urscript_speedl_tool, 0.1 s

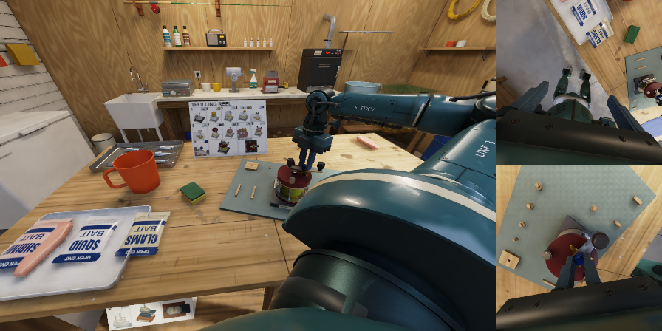R 195 322 466, 0 100 -1, 58 0 -81, 18. L -251 -18 116, 0 100 0, 68 0 74, 110. Base. Head -47 35. Camera 495, 0 57 82, 100 0 0

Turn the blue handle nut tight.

speedl(in_tool([0.000, 0.000, 0.000, 0.00, 0.00, 0.17]), a=5) # right
rq_move(255) # right
speedl(in_tool([0.000, 0.000, 0.000, 0.00, 0.00, 0.00]), a=5) # left
rq_move(0) # left
set_base([0.000, 0.000, 0.00])
set_head([0.00, 0.00])
